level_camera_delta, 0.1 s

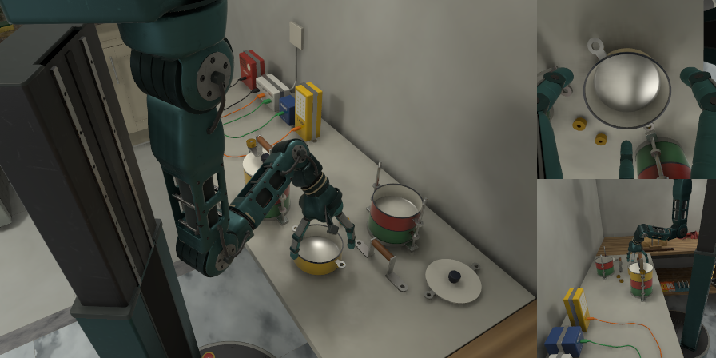R 93 785 680, 0 100 0, -94 0 33, 141, tips 0 -78 152, 69 40 153, -68 39 153. Base. Camera 860, -2 66 75, 100 4 0

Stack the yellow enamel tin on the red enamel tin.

R499524499500500500481t500512500i490494500m510494500
